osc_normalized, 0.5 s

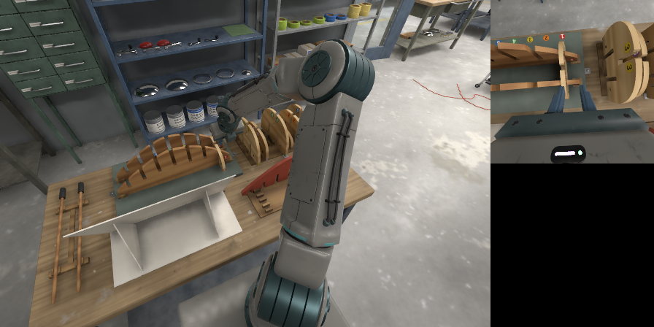R 632 -80 1018, 41 0 -91, 1 -100 1, 28. Base. Camera -5 119 1610, 62 -28 -74, -41 -91 0

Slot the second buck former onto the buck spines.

[0.123, -0.720, 0.155, 0.002, -0.058, 0.001, 0.48, 0.000, 0.000, 0.000]
